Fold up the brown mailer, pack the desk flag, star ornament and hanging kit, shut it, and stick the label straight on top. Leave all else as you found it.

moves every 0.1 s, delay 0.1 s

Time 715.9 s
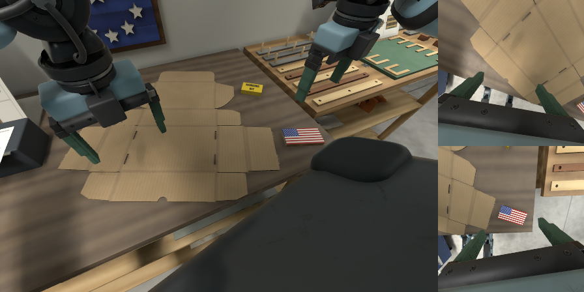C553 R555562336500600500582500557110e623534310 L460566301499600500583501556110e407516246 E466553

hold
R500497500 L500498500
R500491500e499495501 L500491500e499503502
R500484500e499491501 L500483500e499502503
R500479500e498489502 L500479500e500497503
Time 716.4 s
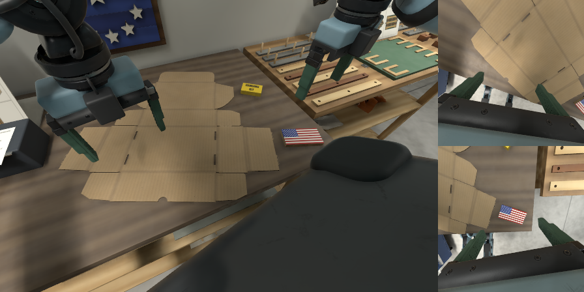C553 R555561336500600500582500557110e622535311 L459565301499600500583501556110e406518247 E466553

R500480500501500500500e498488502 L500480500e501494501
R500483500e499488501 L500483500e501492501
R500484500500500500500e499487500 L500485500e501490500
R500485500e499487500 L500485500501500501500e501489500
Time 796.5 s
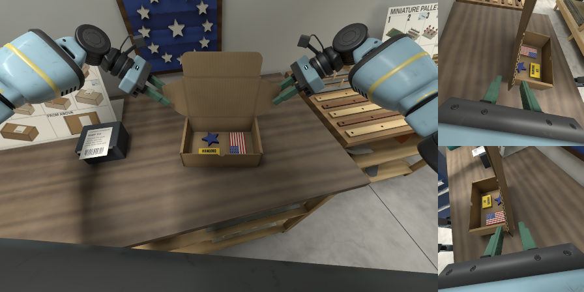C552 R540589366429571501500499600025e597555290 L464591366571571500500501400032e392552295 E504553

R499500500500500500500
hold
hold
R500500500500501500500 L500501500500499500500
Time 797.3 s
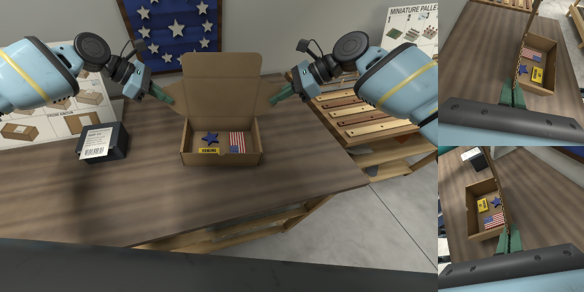C552 R540589364430570514517498599002e604558286 L464591364570570513517502401002e387552292 E504553

R497501490501525500500e531492478 L503502490501475500500
R496501491501524500500e523488483 L504502490501476500500
R496501492501522500500 L504502491501478500500
R495501492501521500500 L505502492501480500500e496496496
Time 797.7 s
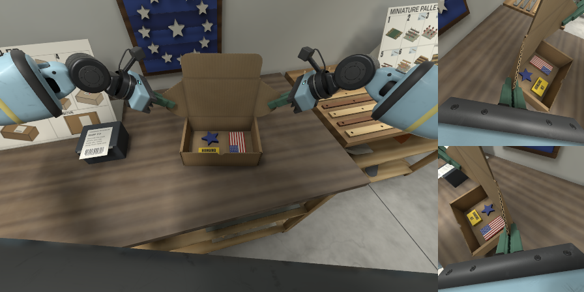C552 R538590360439569539551496586002e617555277 L465591360561569540552504414002e378546285 E504553

R495501492501520500500e506500495 L505502492501481500500e499508498
R494501492501521500500e500513497 L506503492501479500500e502518501
R492502493502523501500e494525500 L508503493502477499500e508527505
R491502493502525501500e488527504 L509504493502475499500e514532509
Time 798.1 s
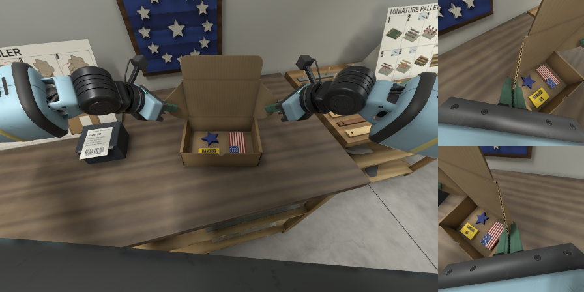C552 R536590356454566559576495565002e620556273 L468592356546566559576505435002e376548284 E504553

R490503493504528502500 L511505492503472498500e521531514
R488504492506532503500 L513506491506469497500
R486506492509533505500 L514508491509468496500
R487507492512530506500 L513510491511470494500
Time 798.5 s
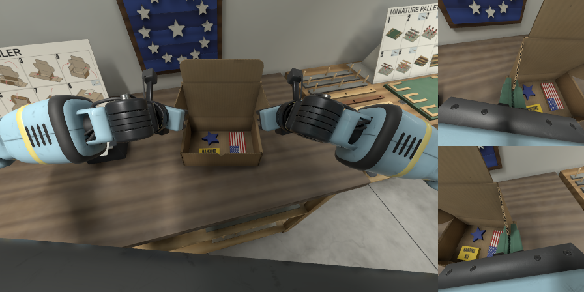C552 R531591352483559579597496524002e613568277 L472593352517559579597504476002e386561290 E504553

R488509491515525506500 L512512491514475494500e541531513
R491511491517518505500 L509514491517482495500e533528506
R493512491519510504500 L506515490519489497500e522525499
R497513491519502501500 L503516491519497500500
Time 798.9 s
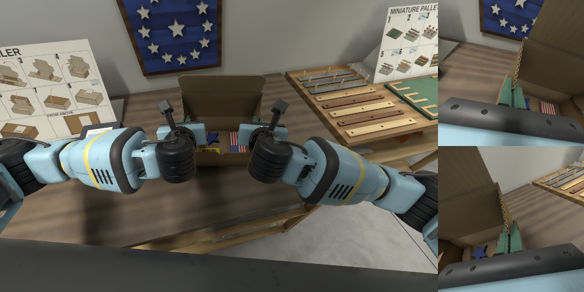C552 R527595348509536593599505489002e598582279 L476596348492536593599495510002e403574295 E504553

R500512493517495497500e509509488 L500515492517505504500
R502511495514489493500e520499488 L496514494513511508500
R503508496509488491500 L496511496509511510500
R501505498504493494500 L498507498504506506500
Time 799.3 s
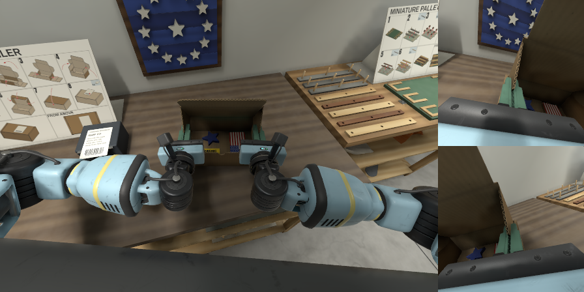C552 R528600346501512599600501498002e601587274 L475601346500512599600498500002e401580292 E504553

L500505499500502503500
hold
hold
R498501501499499499526
hold
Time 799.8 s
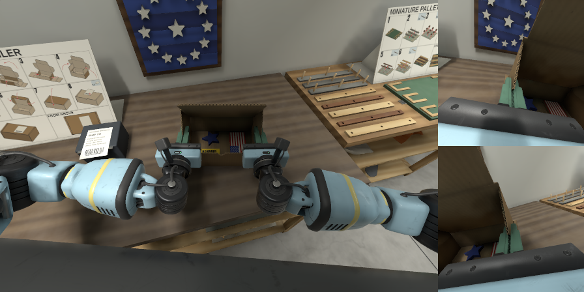C552 R529601345499510600600498501002e604586273 L475602345503509600600501497002e399579291 E504553

hold
hold
R501500493
R502498474
